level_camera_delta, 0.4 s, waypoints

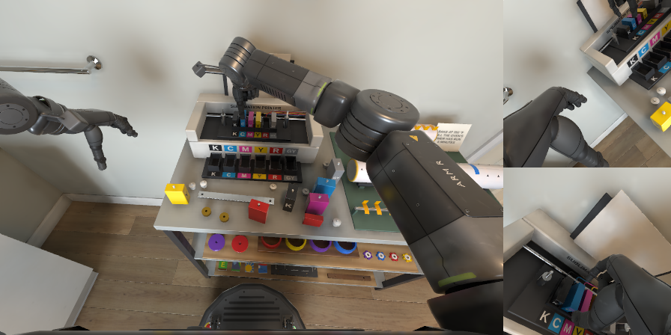R -27 398 565, 4 100 -1, 7 0 100, 37, tips 14 11 124, 15 81 125, 6 44 65, -10 42 57, -22 41 51. L -338 370 358, 0 100 0, -25 0 -97, 96, tips 15 12 123, 21 -106 124, 4 -106 125, -13 -107 122, -28 -104 102. Base. Head 0 50. Camera 563, 0 78 62, 100 0 0

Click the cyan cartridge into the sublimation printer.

R499492500501500505499t501500500i500500500m500499509r500497508l501499507 L500500500 B500500500
